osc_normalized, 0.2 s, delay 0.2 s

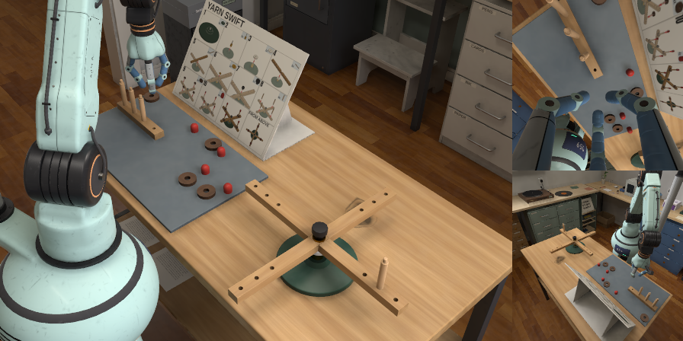R 435 218 178, -2 -2 -100, 31 -95 1, 28, tips 0 -22 147, 19 11 146, -19 11 146. Base. Camera -504 -771 1039, 62 44 -65, 57 -82 -1

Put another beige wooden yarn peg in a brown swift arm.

[0.022, 0.090, -0.096, 0.000, 0.000, 0.000, 0.60, 0.000, 0.000, 0.000, 0.000, 0.000, 0.000, 0.000, 0.000, 0.000, 0.000, 0.000, 0.000]
